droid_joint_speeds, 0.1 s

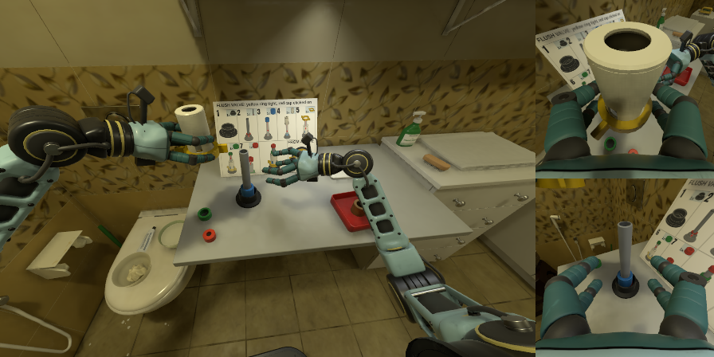R joints 23 26 -4 113 -103 69 -123, 544 -117 998, 50 81 -30, 85 -52 0, 67, tips 19 -42 131, 19 42 131, -19 42 131, -19 -42 131. L joints 62 48 -37 117 -98 60 -86, 524 67 1111, 52 -75 -42, -82 -57 1, 43, tips 19 31 131, 19 -28 131, -19 -43 131, -19 44 131. Torso joints 615. Base. Head -11 41. Camera 135 -16 1323, 73 -15 -66, -20 -98 0

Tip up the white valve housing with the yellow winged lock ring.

[-0.03, 0.02, 0.15, 0.05, 0.18, -0.02, -0.06, 0.39, 0.000, 0.000, 0.000, 0.000, 0.000, 0.000, 0.000, 0.000, 0.000, 0.000, 0.000, 0.000, 0.19, -0.58, -0.33, -0.55, -0.36, -0.12, -0.01, 0.75, 0.000, 0.000, 0.000, 0.000, 0.000, 0.000, 0.000, 0.000, 0.000, 0.000, 0.000, 0.000, 0.000, 0.000, 0.000, 0.00, 0.00, 0.00]
